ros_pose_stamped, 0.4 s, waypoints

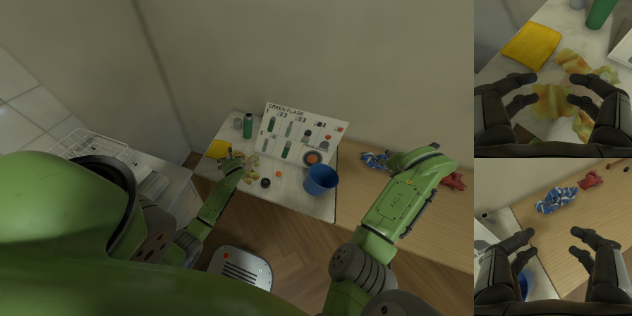R 608 -429 293, 60 -37 -71, -53 -85 0, 56, tips 18 -36 147, 18 36 146, -18 35 146, -18 -35 146. L 543 228 78, 62 34 -71, 48 -88 0, 44, tips 18 30 131, 18 -30 131, -18 -30 131, -18 30 131. Base. Camera 100 25 801, 54 20 -82, 35 -94 0
right_pose: {position: {x: 0.6077, y: -0.4294, z: 0.2929}, orientation: {x: 0.888, y: -0.255, z: 0.367, w: 0.105}}
right_gripper: {position: 0.0556}
right_thumb: {thumb_x: 0.0184, thumb_y: -0.0361, thumb_z: 0.1469}
right_index: {index_x: 0.0184, index_y: 0.0355, index_z: 0.1465}
right_middle: {middle_x: -0.0184, middle_y: 0.0355, middle_z: 0.1465}
right_ring: {ring_x: -0.0184, ring_y: -0.0355, ring_z: 0.1465}
left_pose: {position: {x: 0.5428, y: 0.2278, z: 0.0777}, orientation: {x: -0.895, y: -0.227, z: -0.371, w: 0.094}}
left_gripper: {position: 0.0440}
left_thumb: {thumb_x: 0.0184, thumb_y: 0.0301, thumb_z: 0.1307}
left_index: {index_x: 0.0184, index_y: -0.0299, index_z: 0.1308}
left_middle: {middle_x: -0.0184, middle_y: -0.0299, middle_z: 0.1308}
left_ring: {ring_x: -0.0184, ring_y: 0.0299, ring_z: 0.1306}
base: {forward: 0.0000, left: 0.0000, turn_left: 0.000}

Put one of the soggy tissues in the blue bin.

right_pose: {position: {x: 0.6069, y: -0.4290, z: 0.2929}, orientation: {x: 0.888, y: -0.256, z: 0.367, w: 0.105}}
right_gripper: {position: 0.0559}
right_thumb: {thumb_x: 0.0184, thumb_y: -0.0358, thumb_z: 0.1461}
right_index: {index_x: 0.0184, index_y: 0.0357, index_z: 0.1466}
right_middle: {middle_x: -0.0184, middle_y: 0.0357, middle_z: 0.1466}
right_ring: {ring_x: -0.0184, ring_y: -0.0357, ring_z: 0.1466}
left_pose: {position: {x: 0.5484, y: 0.2299, z: 0.0121}, orientation: {x: -0.895, y: -0.227, z: -0.371, w: 0.094}}
left_gripper: {position: 0.0438}
left_thumb: {thumb_x: 0.0184, thumb_y: 0.0296, thumb_z: 0.1307}
left_index: {index_x: 0.0184, index_y: -0.0300, index_z: 0.1307}
left_middle: {middle_x: -0.0184, middle_y: -0.0300, middle_z: 0.1307}
left_ring: {ring_x: -0.0184, ring_y: 0.0305, ring_z: 0.1305}
